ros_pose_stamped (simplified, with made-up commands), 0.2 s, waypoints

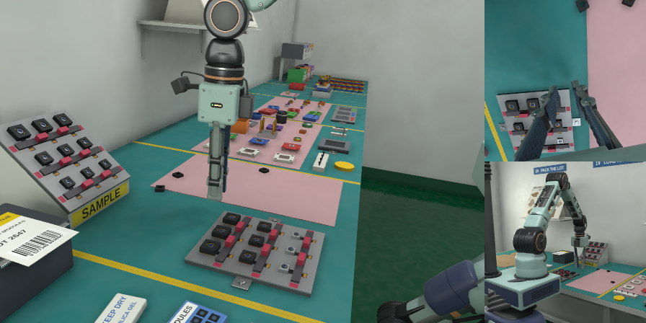R 550 137 58, 0 0 -100, 18 -98 0, 27. Base. Camera 330 708 330, 28 -90 -34, -94 -32 8
pose: {position: {x: 0.5499, y: 0.1367, z: 0.0584}, orientation: {x: -0.996, y: -0.092, z: 0.000, w: 0.002}}
gripper: {position: 0.0273}
base: {forward: 0.0000, left: 0.0000, turn_left: 0.000}

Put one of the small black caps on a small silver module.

pose: {position: {x: 0.6075, y: 0.1203, z: 0.0587}, orientation: {x: -0.990, y: -0.139, z: -0.005, w: 0.004}}
base: {forward: -0.0001, left: -0.0001, turn_left: 0.000}
